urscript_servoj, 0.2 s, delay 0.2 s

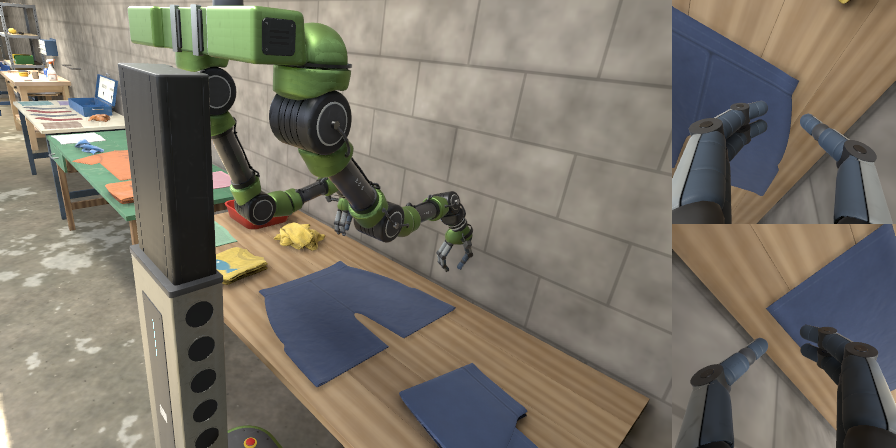R joints -6 38 52 -25 -58 -138, 746 -193 175, 0 0 -100, -88 48 0, 35, tips 0 -27 145, 12 26 147, -12 26 147. L joints -2 16 87 -18 -67 -153, 631 232 175, 0 0 -100, 92 40 0, 36, tips 0 27 146, 12 -26 146, -12 -26 146. Torso joints 765. Base. Camera -430 -879 850, 62 68 -39, 76 -65 7
servoj([-0.1030, 0.6640, 0.9159, -0.4415, -1.0189, -2.4162]) # right
rq_move(183) # right
set_thumb([0.000, -0.027, 0.145]) # right
set_index([0.012, 0.026, 0.147]) # right
set_middle([-0.012, 0.026, 0.147]) # right
servoj([-0.0367, 0.2832, 1.5206, -0.3087, -1.1718, -2.6657]) # left
rq_move(183) # left
set_thumb([0.000, 0.027, 0.146]) # left
set_index([0.012, -0.026, 0.146]) # left
set_middle([-0.012, -0.026, 0.146]) # left
set_torso([0.765])
set_base([0.000, 0.000, 0.0000])

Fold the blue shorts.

servoj([-0.1014, 0.6699, 0.9146, -0.4034, -0.9984, -2.4866]) # right
servoj([-0.0290, 0.2796, 1.5349, -0.2638, -1.1643, -2.7389]) # left
rq_move(182) # left
set_base([0.000, 0.000, 0.0002])
